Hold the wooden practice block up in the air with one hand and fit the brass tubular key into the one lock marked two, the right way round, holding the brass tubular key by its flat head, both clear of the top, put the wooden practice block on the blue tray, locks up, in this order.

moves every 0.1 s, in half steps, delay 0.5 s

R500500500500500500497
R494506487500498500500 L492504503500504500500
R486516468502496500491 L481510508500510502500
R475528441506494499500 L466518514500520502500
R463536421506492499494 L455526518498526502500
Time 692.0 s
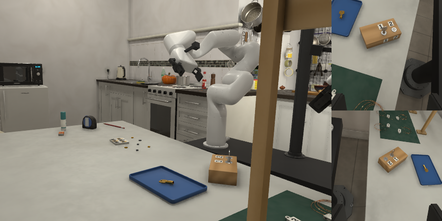C509 R528507531530558424417477449089e610474615 L593518415456577547562488578089e692456463

R457546408508490499500 L445530522498530502500
R456548404508490499493 L443532524501532504500
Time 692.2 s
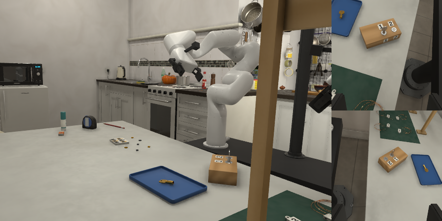C509 R528507530530558424417477449086e609473614 L593519415456577547562488577089e692456463

R458546404506490501500 L443530523499532504500
R456546402506490501494 L443530524499532504500
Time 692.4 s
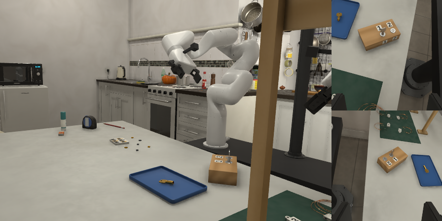C509 R526510525532559426418478447080e603469613 L590520416459576550567489573089e688455461

R456548402508490499500 L444530526499532504500
R454546403508490499493 L445530522501532504500
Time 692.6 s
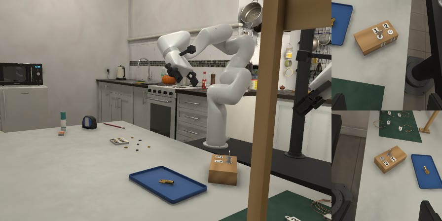C509 R521514515536561429420481443074e592462608 L584524418464576554575490565089e682454457

R456546404506490499500 L443530523501532504500
R456546404506490499494 L443532524498532502500
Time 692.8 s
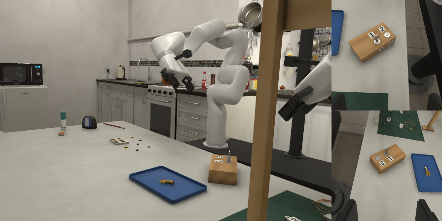C509 R517519505539563432423482439068e582457601 L578527420469576557582491556089e674454454

R456546404508490501500 L445530522499532504500
R454546403508490501493 L443530524499532504500
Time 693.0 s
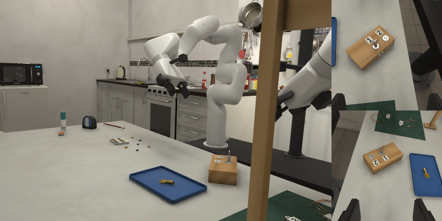C509 R512524495542564436425485435062e571454592 L572530423475576560589492546089e666455452

R456546404506490499500 L445532522499532504500
R454546405506490499496 L445532522499532504500
